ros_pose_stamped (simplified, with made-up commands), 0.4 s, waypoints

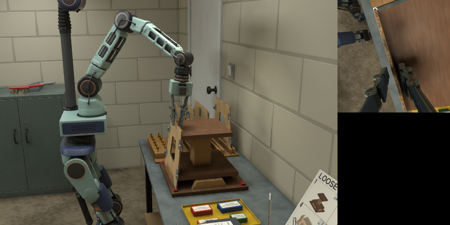R 417 -262 287, -12 0 -99, 99 0 -12, 24. Base. Camera 118 -1864 742, 16 96 -25, 99 -17 -2
pose: {position: {x: 0.4174, y: -0.2625, z: 0.2875}, orientation: {x: -0.706, y: -0.706, z: 0.042, w: 0.044}}
gripper: {position: 0.0240}
base: {forward: 0.0000, left: 0.0000, turn_left: 0.000}

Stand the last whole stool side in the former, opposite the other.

pose: {position: {x: 0.4665, y: -0.2108, z: 0.3197}, orientation: {x: -0.710, y: -0.702, z: 0.044, w: 0.044}}
gripper: {position: 0.0235}
base: {forward: -0.0001, left: 0.0005, turn_left: 0.000}
